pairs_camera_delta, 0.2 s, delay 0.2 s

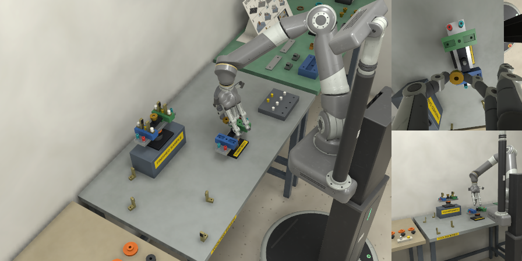R 135 -52 1941, 5 72 69, 64 51 -57, 27, tips 0 -27 175, 30 103 173, 0 24 178, -30 109 170. Base. Camera 1494, -6 -72 -69

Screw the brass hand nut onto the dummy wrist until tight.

position x=+30 y=+10 z=+5 rotation rx=-1.0 ry=-5.9 rz=-6.4 grip=-15 thumb thumb_x=+0 thumb_y=+20 thumb_z=-7 index index_x=+0 index_y=+5 index_z=-4 middle middle_x=+0 middle_y=-30 middle_z=-13 ring ring_x=+0 ring_y=+0 ring_z=+0
